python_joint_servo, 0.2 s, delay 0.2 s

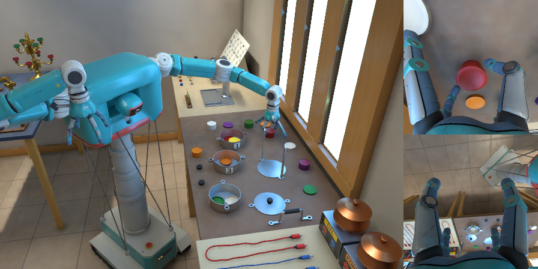R joints 91 86 -50 123 123 -107 -24, 315 -302 1162, 0 0 -100, 0 100 0, 126, tips 0 -73 123, 72 0 123, 0 72 123, -72 0 123. L joints 51 66 -57 51 -92 76 -103, 498 590 816, 0 0 -100, -11 -99 0, 67, tips 0 40 123, 96 0 109, 0 -40 123, -96 0 109. Torso joints 438. Base. Camera 1259 -746 1761, -58 61 -54, 74 67 -3
right.servo_j([1.594, 1.498, -0.865, 2.154, 2.153, -1.868, -0.415])
right.gripper.move(0.126)
right.move_thumb(0.000, -0.073, 0.123)
right.move_index(0.072, 0.000, 0.123)
right.move_middle(0.000, 0.072, 0.123)
right.move_ring(-0.072, 0.000, 0.123)
left.servo_j([0.890, 1.158, -0.993, 0.896, -1.614, 1.329, -1.803])
left.gripper.move(0.067)
left.move_thumb(0.000, 0.040, 0.123)
left.move_index(0.096, 0.000, 0.109)
left.move_middle(0.000, -0.040, 0.123)
left.move_ring(-0.096, 0.000, 0.109)
torso.move(0.438)
base.move(0.000, 0.000, 0.000)

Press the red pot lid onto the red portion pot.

right.servo_j([1.594, 1.497, -0.866, 2.153, 2.152, -1.868, -0.415])
left.servo_j([0.886, 1.214, -0.990, 1.054, -1.616, 1.350, -1.691])
left.move_index(0.097, 0.000, 0.108)
left.move_ring(-0.095, 0.000, 0.110)
